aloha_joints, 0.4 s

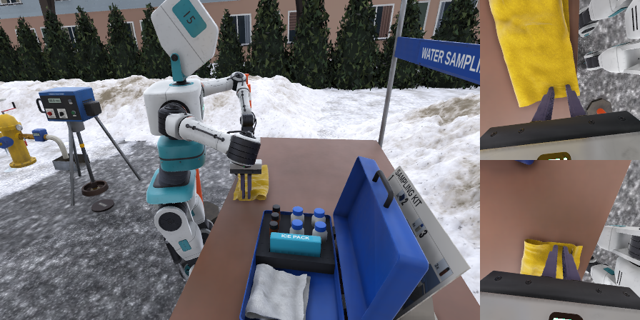R joints 81 45 -107 129 -109 75 7, 304 -156 16, -3 1 -100, -99 17 3, 12. L joints 97 29 -122 118 84 -63 -10, 338 113 16, -4 1 -100, -99 16 4, 30. Torso joints 391. Base. Camera 219 -1205 667, 6 91 -42, 100 -8 -5
[1.687, 0.499, -2.126, 2.068, 1.458, -1.093, -0.178, 0.23, 1.415, 0.787, -1.872, 2.251, -1.894, 1.317, 0.114, 0.09, 0.391, 0.000, 0.000, 0.000]

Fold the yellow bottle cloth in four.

[1.688, 0.519, -2.134, 2.125, 1.425, -1.092, -0.130, 0.49, 1.403, 0.784, -1.878, 2.294, -1.916, 1.329, 0.161, 0.50, 0.391, 0.000, 0.000, 0.000]
